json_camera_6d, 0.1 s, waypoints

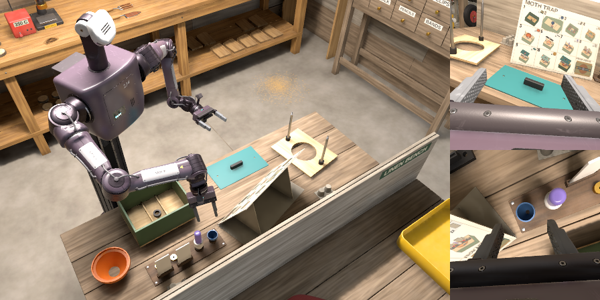R -74 268 1595, 20 86 47, -96 27 -8, 64. L -43 -135 2001, 74 53 -41, -65 44 -62, 110. Base. Camera 2231, -1 -68 -73
{"right": {"position": [-0.074, 0.268, 1.595], "rotation": [0.200, 0.433, -0.879, -0.959, 0.271, -0.084], "gripper": 0.064}, "left": {"position": [-0.043, -0.135, 2.001], "rotation": [0.149, -0.724, -0.674, -0.654, 0.439, -0.616], "gripper": 0.110}, "base": [0.000, 0.000, 0.000]}

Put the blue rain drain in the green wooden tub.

{"right": {"position": [-0.058, 0.302, 1.640], "rotation": [0.129, 0.369, -0.920, -0.988, 0.124, -0.089], "gripper": 0.064}, "left": {"position": [-0.043, -0.135, 2.000], "rotation": [0.147, -0.724, -0.674, -0.654, 0.440, -0.615], "gripper": 0.110}, "base": [0.000, 0.000, 0.000]}
